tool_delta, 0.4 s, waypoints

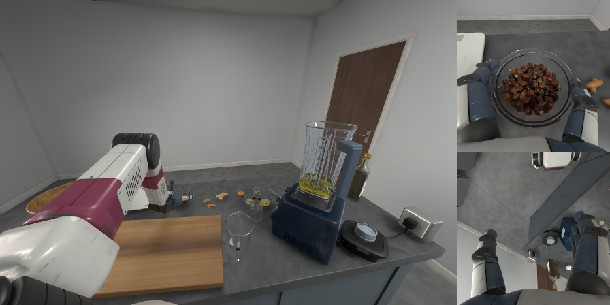R 430 114 96, 0 100 0, -82 0 58, 126, tips 0 -75 145, 23 74 147, 0 74 147, -23 74 147. L -276 550 730, 3 50 86, 100 0 -4, 121, tips 0 69 146, 23 -63 147, 0 -69 147, -23 -53 147. Camera 600, 0 36 93, 100 0 0

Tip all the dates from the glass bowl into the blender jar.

R501499500500500500500 L557546453488500507486t500486504i500511502m500509503r500514500
